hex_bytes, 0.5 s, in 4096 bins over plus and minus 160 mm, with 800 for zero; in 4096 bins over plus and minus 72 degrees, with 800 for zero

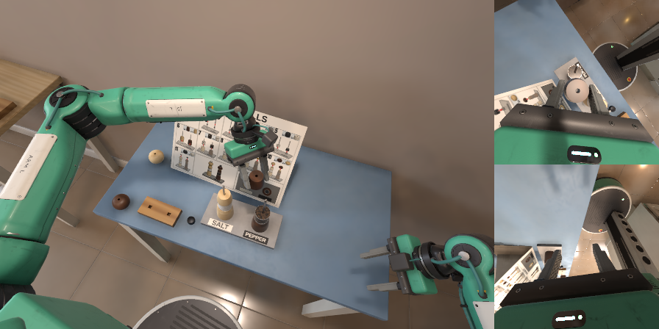R 318 625 109, -50 86 1, -1 0 -100, 60. L 48 577 324, 23 86 -46, -89 0 -46, 45. Base. Camera 806, 4 84 54, 100 -4 0

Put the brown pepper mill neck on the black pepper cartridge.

7FA7FF8008008008007508557BB82B7F07FB816BAD800800800
